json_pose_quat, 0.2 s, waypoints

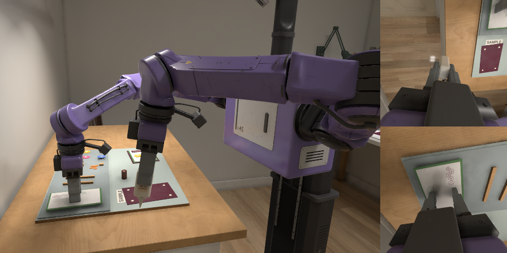R 636 -103 875, 0 -1 -100, -10 -99 1, 40. L 511 159 1022, 12 -11 -99, -36 -93 6, 23. Base. Camera 664 687 1268, -41 -88 -25, -91 42 4
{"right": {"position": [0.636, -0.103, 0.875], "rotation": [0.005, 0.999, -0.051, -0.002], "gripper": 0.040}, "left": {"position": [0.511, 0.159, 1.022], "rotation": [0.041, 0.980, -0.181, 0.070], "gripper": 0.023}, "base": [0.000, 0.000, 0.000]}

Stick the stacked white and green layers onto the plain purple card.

{"right": {"position": [0.636, -0.103, 0.874], "rotation": [0.006, 0.999, -0.051, -0.003]}, "left": {"gripper": 0.000}}
